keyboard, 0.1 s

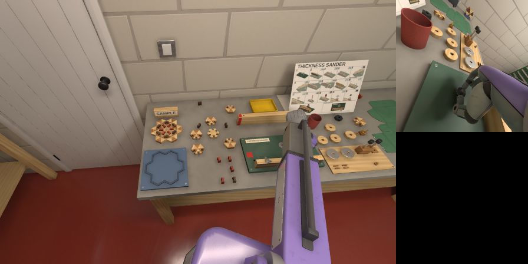R 541 804 519, -1 100 0, 96 1 -29, 2, tips 18 31 104, 18 63 104, 7 33 72, -8 29 66, -17 31 58. Base. Camera 831, 0 80 61, 100 0 0

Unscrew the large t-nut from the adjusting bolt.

> q10 x2 ring 0 0 -1
